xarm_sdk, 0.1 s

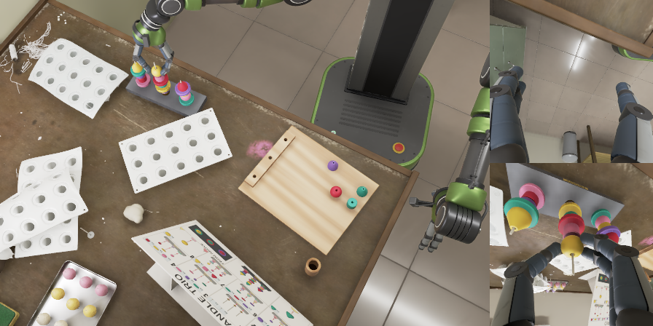R 404 -673 151, 35 9 -93, -24 97 0, 26, tips 0 -22 145, 12 21 147, -12 20 147. L 627 163 94, 0 0 -100, -100 0 0, 126, tips 0 75 145, 12 -74 147, -12 -74 147. Camera 1074 -136 1357, -35 -16 -92, -28 96 -6
right.set_servo_cartesian([404.1, -672.8, 151.0, 179.9, 21.3, -166.4])
right.set_gripper_position(173)
right.move_thumb(0.0, -22.3, 145.5)
right.move_index(11.5, 20.5, 146.6)
right.move_middle(-11.5, 20.5, 146.5)
left.set_servo_cartesian([627.0, 162.7, 94.0, 179.9, 0.1, -89.9])
left.set_gripper_position(850)
left.move_thumb(0.0, 75.2, 145.4)
left.move_index(11.5, -74.1, 146.5)
left.move_middle(-11.5, -74.1, 146.5)

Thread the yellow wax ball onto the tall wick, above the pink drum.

right.set_servo_cartesian([404.1, -672.7, 148.1, 180.0, 21.3, -166.4])
right.set_gripper_position(193)
right.move_thumb(0.0, -24.3, 145.5)
right.move_index(11.5, 22.5, 146.6)
right.move_middle(-11.5, 22.5, 146.5)
left.set_servo_cartesian([627.1, 162.8, 93.9, 179.9, 0.1, -89.8])
